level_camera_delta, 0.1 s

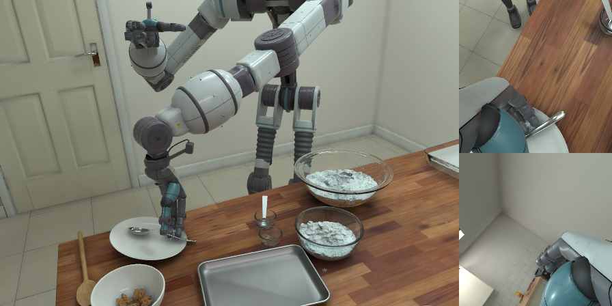R -200 129 1106, 77 -7 -64, -64 -10 -76, 119, tips 21 -14 152, 30 130 154, 6 130 155. L -188 592 802, -6 74 -67, -15 -67 -73, 68, tips 22 -10 155, 29 -99 156, 6 -97 155. Camera 642, -2 43 90, 100 6 0

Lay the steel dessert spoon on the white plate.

R499500499t500500500m500500500 L500505502500500500526t499506498i502481497m501477498
